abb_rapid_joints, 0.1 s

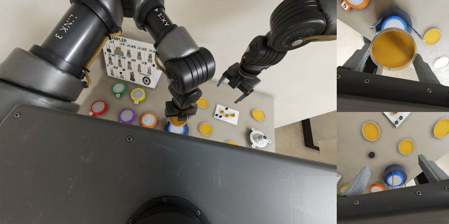R joints 112 29 -113 124 -69 9 46, 440 -199 318, 0 0 -100, -69 -73 0, 98. L joints 105 -9 -105 130 -68 0 64, 292 2 275, 0 0 -100, 29 -96 0, 86. Torso joints 879. Base. Camera 108 12 750, 39 8 -92, 20 -98 0
T_ROB_R: MoveAbsJ [111.5,29.2,-113.1,123.9,-69.4,8.9,45.9], vmax, fine, tool0;
T_ROB_R: g_MoveTo 97.8;
T_ROB_L: MoveAbsJ [104.7,-9.3,-104.9,130.3,-67.6,0.2,64.4], vmax, fine, tool0;
T_ROB_L: g_MoveTo 85.6;
Set_torso [878.6];
Set_base [0.0,0.0,0.0];

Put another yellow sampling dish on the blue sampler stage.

T_ROB_R: MoveAbsJ [111.5,29.2,-113.2,123.9,-69.4,8.9,45.8], vmax, fine, tool0;
T_ROB_L: MoveAbsJ [103.9,-9.7,-105.5,129.8,-67.6,-0.6,64.2], vmax, fine, tool0;
T_ROB_L: g_MoveTo 83.0;
